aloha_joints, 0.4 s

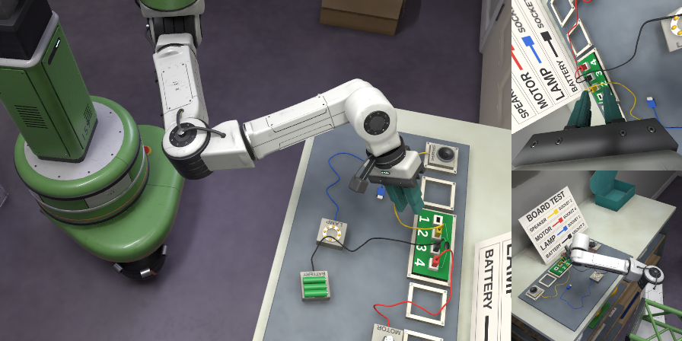R joints 79 91 -75 101 68 -84 -43, 867 -387 136, 47 -28 -84, -75 36 -55, 25. Torso joints 210. Camera 652 -948 1075, -8 54 -84, 99 13 -2
[1.372, 1.596, -1.306, 1.754, 1.189, -1.464, -0.747, 0.26, 0.210]

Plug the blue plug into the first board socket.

[1.285, 1.581, -1.278, 1.751, 1.157, -1.685, 0.040, 0.29, 0.208]
